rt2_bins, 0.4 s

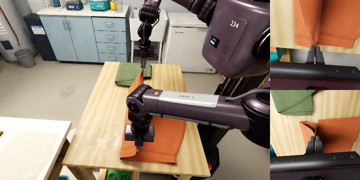R 415 -200 1031, 0 -1 -100, -97 25 0, 2. L 523 219 910, 0 0 -100, -97 25 0, 3. Base. Camera 599 508 1505, -14 -72 -68, -98 18 1

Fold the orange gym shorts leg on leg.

0 129 128 128 128 128 128 255 129 128 127 128 128 128 244 66 144 128
